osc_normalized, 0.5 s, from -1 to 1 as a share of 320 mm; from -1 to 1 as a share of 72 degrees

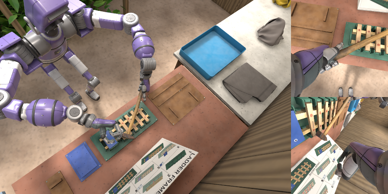R 760 -170 988, 92 -31 -24, 30 95 -9, 0, tips 18 35 106, 19 58 108, 6 43 74, -10 40 66. L 606 130 849, -45 -53 -72, -71 -28 64, 0, tips 65 -97 78, 22 -39 63, 6 -41 52, -12 -40 47. Base. Camera 902 -226 1770, -23 37 -90, 75 65 8

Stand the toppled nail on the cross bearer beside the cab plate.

[0.001, -0.174, -0.202, 0.105, 0.084, -0.173, 1.00, 0.000, 0.007, 0.000, 0.003, -0.019, 0.001, 0.000, 0.000, 0.000, 0.000, 0.000, 0.000, 0.000, 0.000, 0.000, 0.000, 0.000, 0.000, 1.00, 0.000, 0.000, 0.000, 0.000, 0.000, 0.000, 0.000, 0.000, 0.000, 0.000, 0.000, 0.000, 0.000, 0.000, 0.000]
